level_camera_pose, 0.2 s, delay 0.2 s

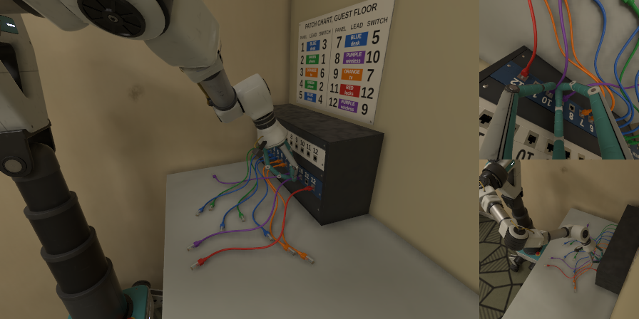R 138 341 627, 38 91 17, -41 0 91, 1, tips 0 -14 198, 4 -1 199, -2 1 199. Base. Camera 1262, -3 40 92, 100 6 0
R535585407538591517459500591001t500500500i500500500m500500500 B500500500

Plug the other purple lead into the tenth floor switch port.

R538584408538591518458500591071t500537482i452475466m548473465
